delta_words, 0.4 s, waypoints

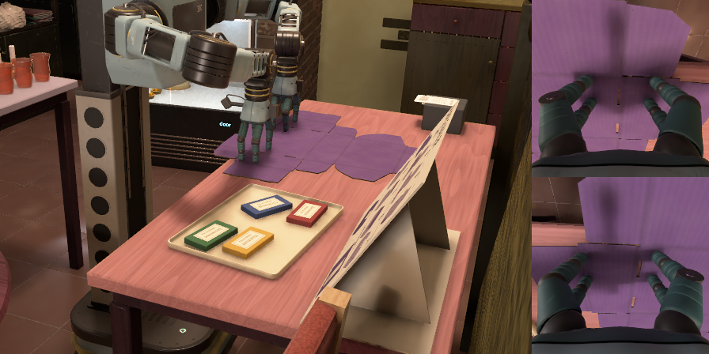R -7 570 1518, 0 100 1, 31 -1 95, 84, tips 18 -50 131, 19 50 132, -19 49 131, -19 -50 131. L 72 569 1756, 1 100 0, 33 0 95, 74, tips 17 47 131, 19 -44 131, -19 -44 132, -19 44 131. Base. Camera 1366, 1 39 92, 100 -3 0

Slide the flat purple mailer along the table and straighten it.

R right 18 down 4 near 22 ccw 1 open 1t501501500i500500500m500500500r500501500 L right 14 down 5 near 19 ccw 1 open 5t502501500i500496500m500497500r500504500 B481515493
